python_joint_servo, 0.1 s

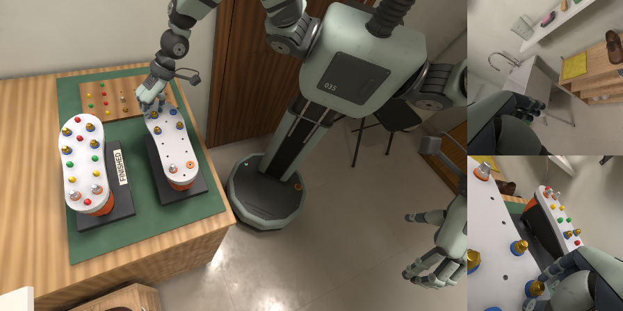R joints 146 13 -57 125 -37 11 -22, 379 -476 189, 0 0 -100, 92 -39 0, 15, tips 13 20 104, 13 58 106, 6 36 62, -8 34 55. L joints 150 21 49 97 56 -18 -17, 546 136 379, 0 0 -100, -100 0 0, 81, tips 13 10 103, 18 -89 104, 3 -89 105, -11 -90 102. Torso joints 810. Base. Camera 750 -158 737, -53 -8 -84, -38 91 15
right.servo_j([2.554, 0.235, -0.995, 2.190, -0.644, 0.197, -0.378])
right.gripper.move(0.015)
right.move_thumb(0.013, 0.020, 0.104)
right.move_index(0.013, 0.058, 0.106)
right.move_middle(0.006, 0.036, 0.062)
right.move_ring(-0.008, 0.034, 0.055)
left.servo_j([2.617, 0.369, 0.854, 1.687, 0.970, -0.308, -0.294])
left.gripper.move(0.081)
left.move_thumb(0.013, 0.010, 0.103)
left.move_index(0.018, -0.089, 0.104)
left.move_middle(0.003, -0.089, 0.105)
left.move_ring(-0.011, -0.090, 0.102)
torso.move(0.810)
base.move(0.000, 0.000, 0.000)

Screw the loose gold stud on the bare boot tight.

right.servo_j([2.583, 0.408, -1.056, 2.033, -0.862, -0.055, -0.837])
right.gripper.move(0.009)
right.move_thumb(0.013, 0.024, 0.104)
right.move_index(0.013, 0.052, 0.105)
right.move_middle(0.006, 0.036, 0.063)
right.move_ring(-0.008, 0.034, 0.056)
left.servo_j([2.618, 0.369, 0.854, 1.688, 0.971, -0.308, -0.293])
